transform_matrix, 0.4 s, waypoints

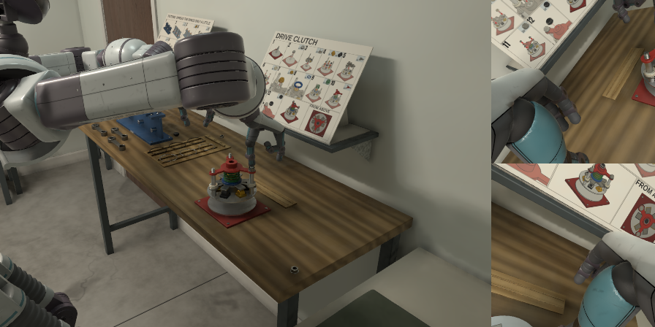R 690 -282 168, 0 0 -100, 98 -18 0, 48, tips 25 11 153, 21 104 155, 9 54 93. L 641 51 206, 0 1 -100, -85 52 0, 44, tips 22 -26 153, 33 -90 155, 9 -90 155. Base. Camera -64 -1185 702, 54 73 -42, 80 -60 0
right matrix: 0.176 0.984 -0.002 0.690 0.984 -0.176 0.001 -0.282 0.000 -0.002 -1.000 0.168; gripper: 0.048; thumb: 0.025 0.011 0.153; index: 0.021 0.104 0.155; middle: 0.009 0.054 0.093
left matrix: -0.524 -0.852 0.002 0.641 -0.852 0.524 0.009 0.051 -0.008 0.003 -1.000 0.206; gripper: 0.044; thumb: 0.022 -0.026 0.153; index: 0.033 -0.090 0.155; middle: 0.009 -0.090 0.155
base: 0.000 0.000 0.000

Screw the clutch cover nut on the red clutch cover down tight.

right matrix: 0.170 0.985 0.007 0.688 0.985 -0.170 -0.006 -0.301 -0.004 0.008 -1.000 0.167; gripper: 0.043; thumb: 0.020 0.014 0.153
left matrix: -0.523 -0.852 -0.003 0.641 -0.852 0.523 0.019 0.050 -0.015 0.012 -1.000 0.206; thumb: 0.021 -0.025 0.153; index: 0.033 -0.089 0.155
base: 0.000 0.000 -0.001
